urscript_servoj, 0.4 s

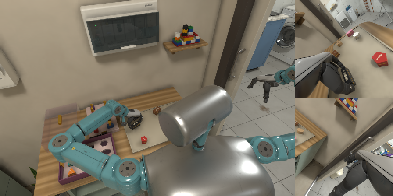R joints 133 96 -73 115 95 -98 20, 398 -463 255, 0 0 -100, 100 0 0, 96, tips 15 -12 123, 21 106 124, 4 106 125. L joints 101 60 -87 114 95 -54 -11, 506 180 47, 0 0 -100, -46 89 0, 35, tips 15 -12 124, 15 -80 126, 6 -44 65. Torso joints 175. Base. Camera -146 208 826, 74 -12 -66, -19 -98 -3
servoj([2.3258, 1.6793, -1.2678, 2.0122, 1.6518, -1.7039, 0.3407]) # right
rq_move(0) # right
set_thumb([0.015, -0.012, 0.123]) # right
set_index([0.021, 0.106, 0.124]) # right
set_middle([0.004, 0.106, 0.125]) # right
servoj([1.7573, 1.0530, -1.5170, 1.9965, 1.6511, -0.9394, -0.1914]) # left
rq_move(162) # left
set_thumb([0.015, -0.012, 0.124]) # left
set_index([0.015, -0.080, 0.126]) # left
set_middle([0.006, -0.044, 0.065]) # left
set_torso([0.175])
set_base([0.000, 0.000, 0.0000])

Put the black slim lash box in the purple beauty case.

servoj([2.3206, 1.6835, -1.2745, 2.0159, 1.6492, -1.6951, 0.3398]) # right
servoj([1.8058, 1.2449, -1.4460, 1.9749, 1.9079, -1.0918, -0.5135]) # left
rq_move(201) # left
set_thumb([0.016, -0.023, 0.124]) # left
set_index([0.016, -0.069, 0.125]) # left
set_middle([0.006, -0.045, 0.063]) # left
set_torso([0.178])
set_base([0.000, 0.000, -0.0001])
